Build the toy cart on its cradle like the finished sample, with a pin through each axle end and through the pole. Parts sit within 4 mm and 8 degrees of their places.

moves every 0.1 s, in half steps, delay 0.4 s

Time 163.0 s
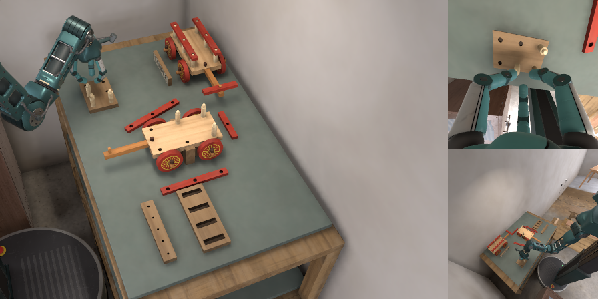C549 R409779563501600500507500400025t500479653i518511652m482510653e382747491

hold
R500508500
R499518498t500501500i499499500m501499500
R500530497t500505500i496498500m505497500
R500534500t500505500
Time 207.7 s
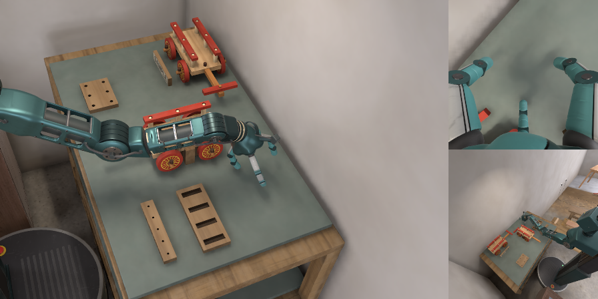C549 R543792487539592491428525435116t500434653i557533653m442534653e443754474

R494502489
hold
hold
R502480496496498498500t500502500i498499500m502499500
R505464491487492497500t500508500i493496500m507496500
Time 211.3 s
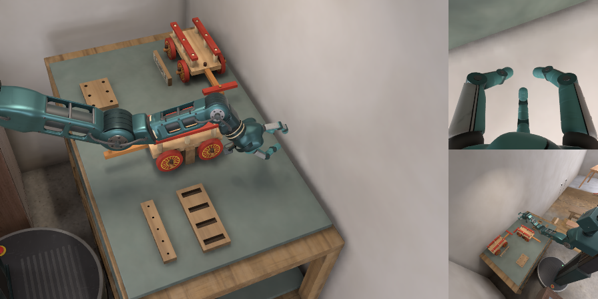C549 R554774502573550546491440579041t500471653i525514652m475515653e446748479

R453532474446446523500
R454528468446448523500
R451526462446448526500
R455516457446448526500
R458512454449452526500
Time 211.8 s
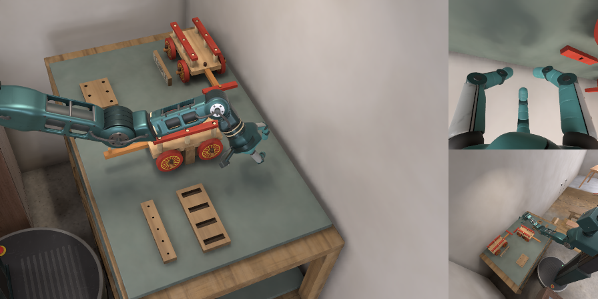C549 R541784500540582540457478588041t500471653i525514653m475515653e447746481

R470516463462464520500
R481522477477478513500
R493518488489490506500
R497508497497496503500
hold
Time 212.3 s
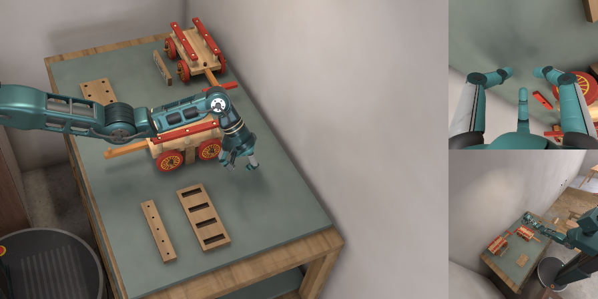C549 R529790489509599509424501565041t500471653i525514653m475515653e447745482

hold
R500476500
R500450503t500498500i502501500m498501500
R501420517497492497500t500492500i507504500m493504500
R499410537493484495500t500487500i512507500m489507500
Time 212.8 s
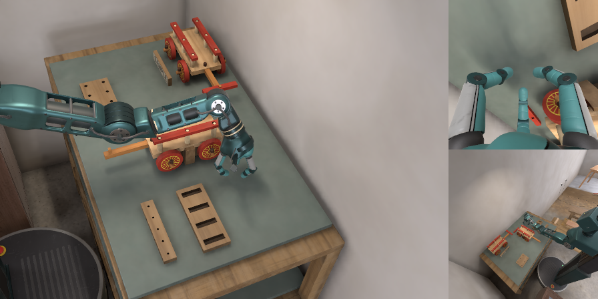C549 R528793486504600502420502560041t500471653i525514653m475515653e447745482

R498424558489474493500t500484500i515509500m486508500
R499448572488466492500t500483500i516509500m485509500
R500472580487462490500t500483500i516509500m484509500
R500480580486464488500t500483500i516509500m484509500
R499484578486464488500t500487500i512507500m488507500
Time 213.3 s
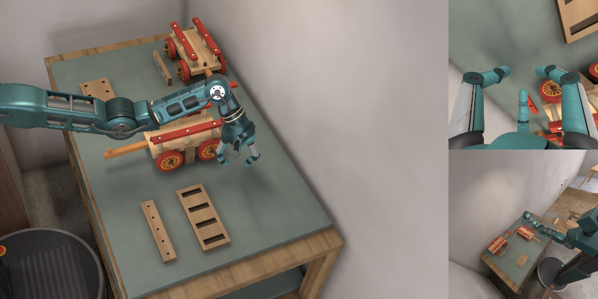C549 R528777491507600500416506554061t500460653i533519653m467519653e448741487

R499482578487464490500m493504499
R499482578487464490500
R499482578487462490500
R499484578487462490500
R499490578487464490500
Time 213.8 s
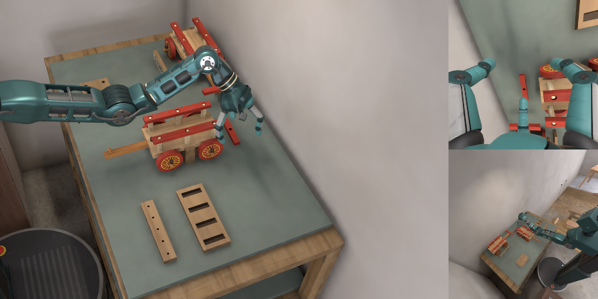C549 R528770510518598491405519523112t500435653i556532653m445532653e444742498

R499514575487466490500
R500544567488468492500
R500580544492478493500
R499600521497490497500
R499590506
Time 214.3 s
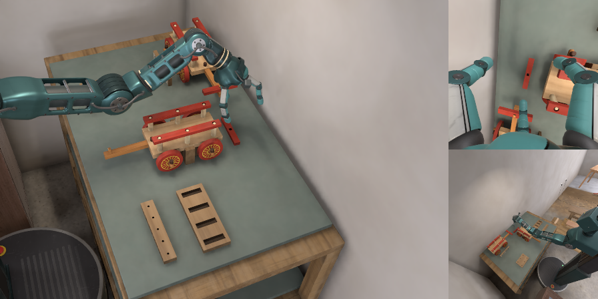C549 R528766530530595487405528488115t500434653i557533653m443533652e440741507

R500564500
R500532500
hold
R500500500
hold
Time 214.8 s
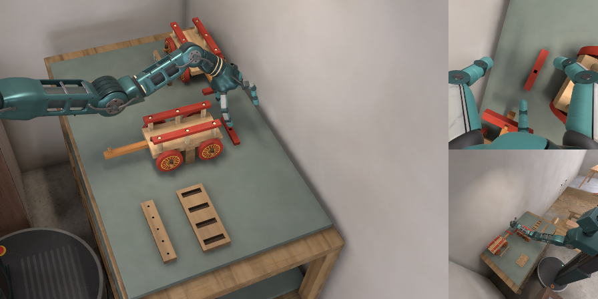C549 R528785539534593486408530475115t500434653i557533653m443533652e436747507

R502502499
R503512500
R504522499
R503526500
R503522497
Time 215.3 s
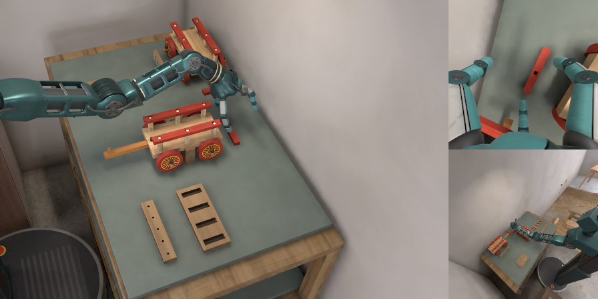C549 R528788538535593487408531475115t500434653i557533653m443533652e436748507

R502514490
R505506481499502498500
R510500471499504498500
R512500464500506500500
R513500462501508502500
